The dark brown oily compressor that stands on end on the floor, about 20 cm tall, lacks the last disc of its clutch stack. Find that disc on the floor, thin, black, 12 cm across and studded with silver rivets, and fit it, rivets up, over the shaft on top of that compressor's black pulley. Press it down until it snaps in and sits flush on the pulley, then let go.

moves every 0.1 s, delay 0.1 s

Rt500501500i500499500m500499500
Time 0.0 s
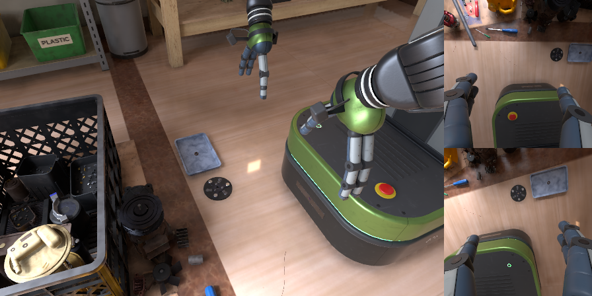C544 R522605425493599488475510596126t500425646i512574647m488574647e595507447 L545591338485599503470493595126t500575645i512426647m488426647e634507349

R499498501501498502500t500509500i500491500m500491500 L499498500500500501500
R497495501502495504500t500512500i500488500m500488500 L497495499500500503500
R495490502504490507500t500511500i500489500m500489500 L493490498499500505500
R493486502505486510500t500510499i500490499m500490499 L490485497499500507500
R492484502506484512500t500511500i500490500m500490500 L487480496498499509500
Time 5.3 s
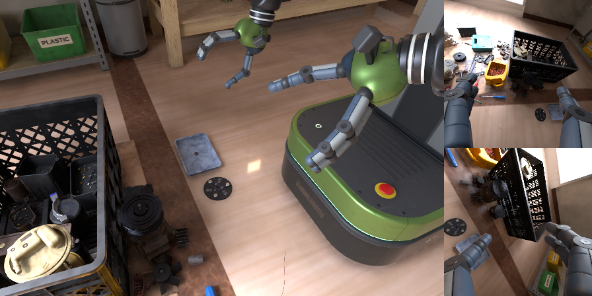C544 R496591413426560470437422498088t500447646i512552647m488552647e609540456 L526566332420558489476485596126t500575645i512426647m488426647e653539359

R501524500e500525500 L500524500e500525500
R501525500e500525500 L500525500e500525500
R501525500e500525500 L500525500e500525500
R500525500e500525500 L500524500e500525500
R500524500e500525500 L500523500e500525500
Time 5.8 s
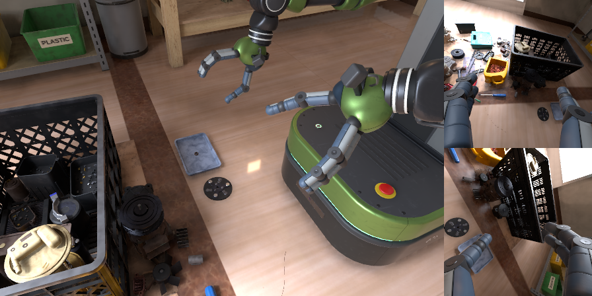C544 R497602413426560470437422498088t500447646i512552647m488552647e609549456 L526577332420558489475485596126t500575645i512426647m488426647e653548359

R500525500e500525500 L500525500e500525500
R500524500e500525500 L501525500e500525500
R500524500e500525500 L501524500e500525500
R500525500e500525500 L501525500e500525500
R500524501e500525500 L500525500e500525500
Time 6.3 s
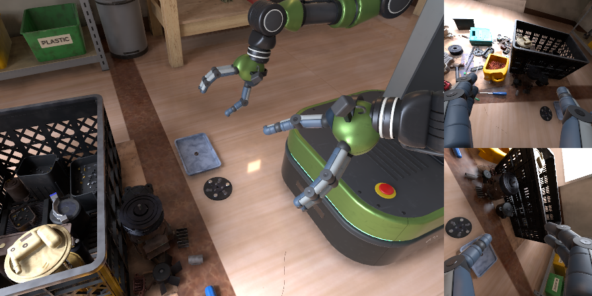C544 R496613413426560470437422498088t500447646i512552647m488552647e609560456 L526588332420558489476485596126t500575645i512426647m488426647e653559359

R500525501e500525500 L500525500e500525500
R500524500e500525500 L500524500e500525500
R501525500e500525501 L500524500e500525500
R501524500e500525501 L500524500e500525500
R500524500e500525500 L500525500e500525500
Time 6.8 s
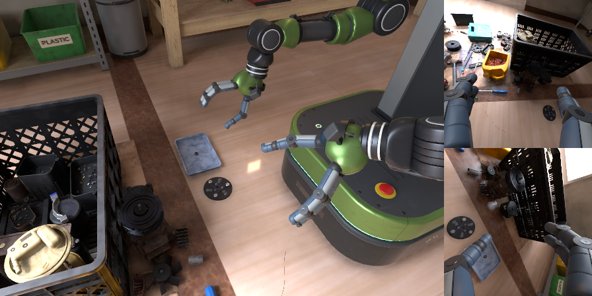C544 R497625413426560470437422498088t500447646i512552647m488552647e609574456 L526600332420558489475485596126t500575645i512426647m488426647e653573359

R500524500e500525500 L500524500e500525500
R500525500e499525500 L500525500e500525500
R500524500e500525500 L501524500e500525500
R500525500e500525500 L501525501e500525500
R500524500e500525500 L501524501e500525500
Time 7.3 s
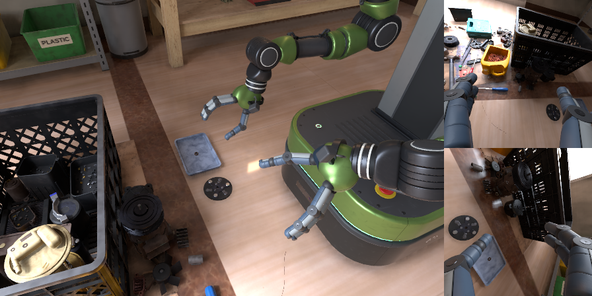C544 R496637413426560470437422498088t500447646i512552647m488552647e609585456 L526612332420558489476485596126t500575645i512426647m488426647e653584359

R500525500e500525500 L500525500e500525500
R500524500e500525500 L500524500e500525500
R501524500e500525500 L500524500e499525500
R501522500e500525501 L500522500e500525500
R501519500e500525501 L500519500e500525500
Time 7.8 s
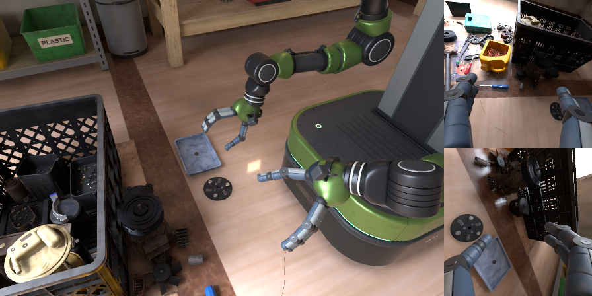C544 R497648413426560470437422498088t500447646i512552647m488552647e609597456 L526623332420558489475485596126t500575645i512426647m488426647e653596359

R500516500e500521500 L500515500e500521500
R500512500e500515500 L500511500e500515500
R500508500e500509500 L500508500e500509500
hold
hold
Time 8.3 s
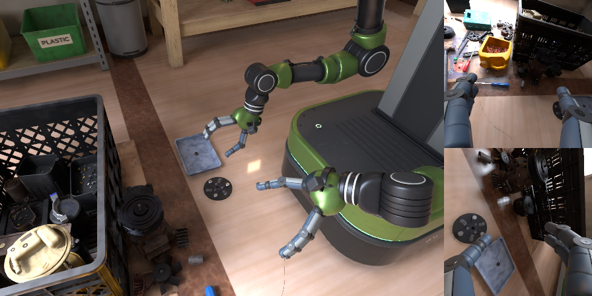C544 R497654413426560470437422498088t500447646i512552647m488552647e609603456 L526629332420558489476485596126t500575645i512426647m488426647e653602359

hold
R500505500503498497500
R499511500505496494500
R498518499508493491500
R498523498510491488500
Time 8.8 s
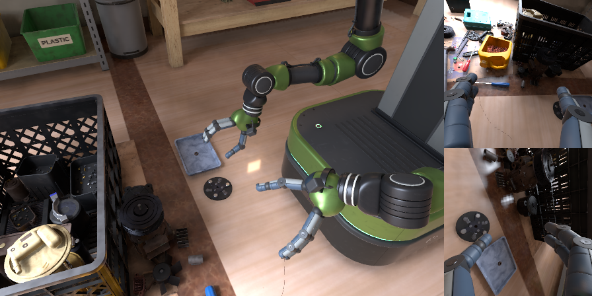C544 R496657413431566470433426491088t500447646i512552647m488552647e605604455 L526629332420558489475485596126t500575645i512426647m488426647e653602359

R498526498511489486500
R499527498511489485500
R499528498512489484500
R498528498512489484500
R498528497512488484500
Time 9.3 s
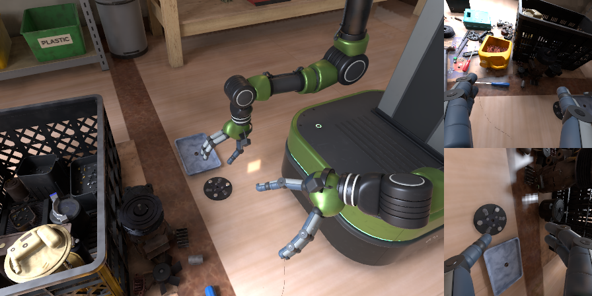C544 R496669412450583473423444470088t500447646i512552647m488552647e593607451 L526629332420558489475485596126t500575645i512426647m488426647e653602359

R498528497512488485500
R498528497512489485500
R498528498512489485500
R498528498512489485500
R498528497512488485500
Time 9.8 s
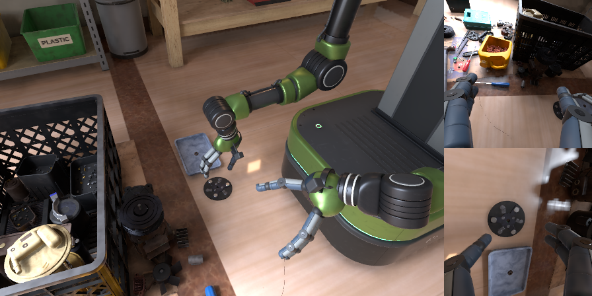C544 R496682411475596484421470447088t500447646i512552647m488552647e575607444 L526629332420558489475485596126t500575645i512426647m488426647e653602359

R498528497512489485500
R498527498512489485500
R499525499509492488500
R500520500506494492500
R501513500
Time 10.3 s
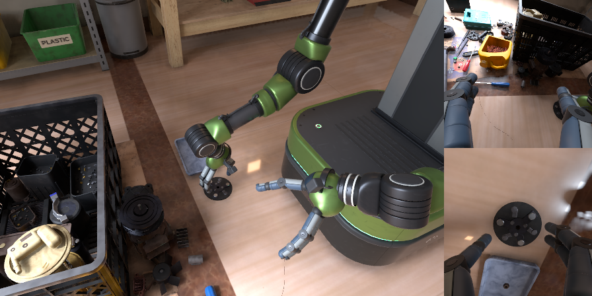C544 R496695411498600499427498432088t500447646i512552647m488552647e555603434 L526629332420558489475485596126t500575645i512426647m488426647e653602359

hold
hold
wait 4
R499501500
R498503499
R498504499
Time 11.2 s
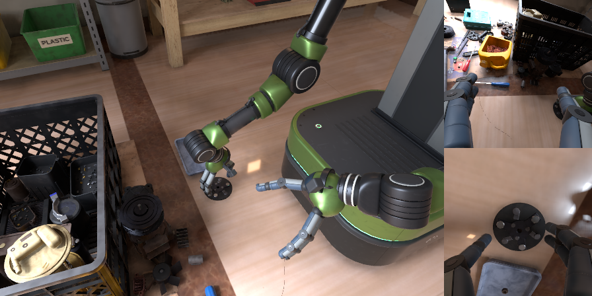C544 R496698411500600500428500430088t500447646i512552647m488552647e551601432 L526629332420558489475485596126t500575645i512426647m488426647e653602359

R499505499
R499506499
R499506499
R500506500
R501506500
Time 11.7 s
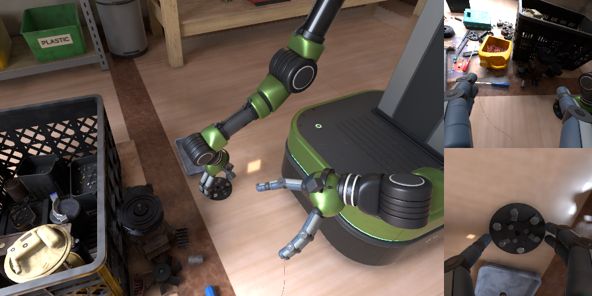C544 R495701410500600500428500431088t500447646i512552647m488552647e548600430 L526629332420558489475485596126t500575645i512426647m488426647e653602359

R500506500
R500506500
R500499500
Rt500501500
hold
